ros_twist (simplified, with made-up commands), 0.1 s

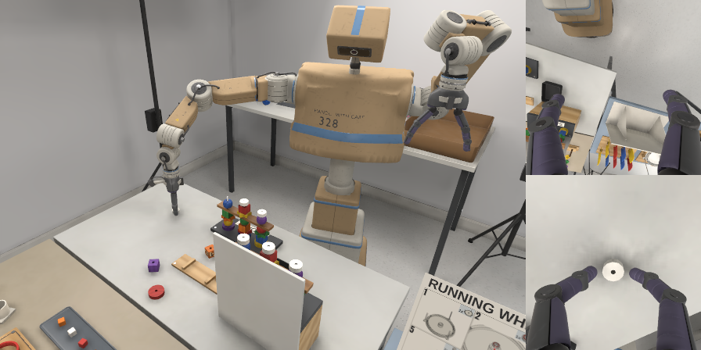R 335 -595 825, 0 0 -100, -87 -49 0, 42, tips 0 -30 146, 0 29 146. L 376 249 1237, 3 0 -100, -1 100 0, 126, tips 0 75 146, 0 -74 147. Base. Camera 1353 46 1630, -84 -24 -49, -28 96 1

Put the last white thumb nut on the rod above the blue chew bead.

right_twist: {linear: {x: 0.000, y: 0.000, z: -0.009}, angular: {x: 0.00, y: 0.00, z: 0.00}}
right_gripper: {position: 0.042}
right_thumb: {thumb_x: 0.000, thumb_y: 0.000, thumb_z: 0.000}
right_index: {index_x: 0.000, index_y: 0.000, index_z: 0.000}
left_twist: {linear: {x: 0.000, y: 0.000, z: 0.000}, angular: {x: 0.00, y: 0.00, z: 0.00}}
left_gripper: {position: 0.126}
left_thumb: {thumb_x: 0.000, thumb_y: 0.000, thumb_z: 0.000}
left_index: {index_x: 0.000, index_y: 0.000, index_z: 0.000}
cmd_vel: {linear: {x: 0.000, y: 0.000}, angular: {z: 0.00}}
